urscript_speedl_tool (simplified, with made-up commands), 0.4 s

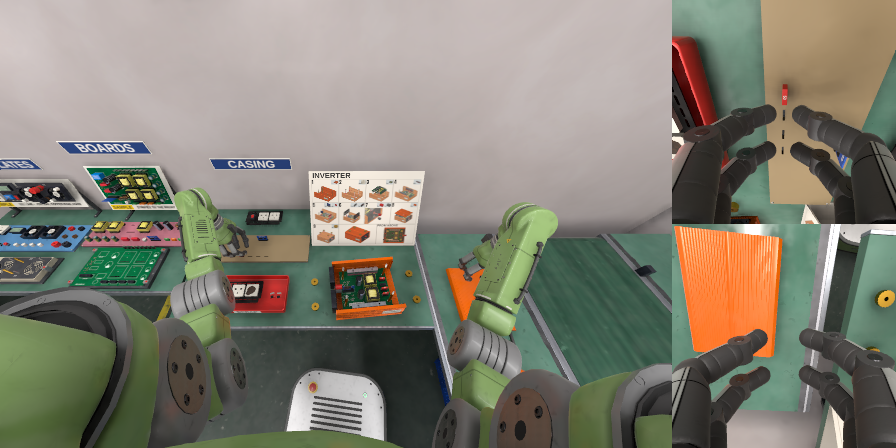R 434 646 316, 0 100 0, -100 0 -8, 26, tips 19 -21 147, 18 21 146, -18 21 146, -18 -21 146. L -356 714 443, 21 98 0, -1 0 100, 12, tips 19 14 146, 18 -14 146, -18 -14 147, -18 14 147. Base. Head 7 52. Camera 1602, 0 79 62, 100 0 0

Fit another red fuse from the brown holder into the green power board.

right: speedl(in_tool([0.000, 0.000, -0.001, 0.00, 0.00, 0.00]), a=5)
right: rq_move(202)
right: set_thumb([0.000, 0.000, 0.000])
right: set_index([0.000, 0.000, 0.000])
right: set_middle([0.000, 0.000, 0.000])
right: set_ring([0.000, 0.000, 0.000])
left: speedl(in_tool([0.006, 0.000, 0.057, 0.00, 0.00, 0.00]), a=5)
left: rq_move(231)
left: set_thumb([0.000, 0.000, 0.000])
left: set_index([0.000, 0.000, 0.000])
left: set_middle([0.000, 0.000, 0.000])
left: set_ring([0.000, 0.000, 0.000])
set_base([0.000, 0.000, 0.000])
set_head([0.00, 0.00])
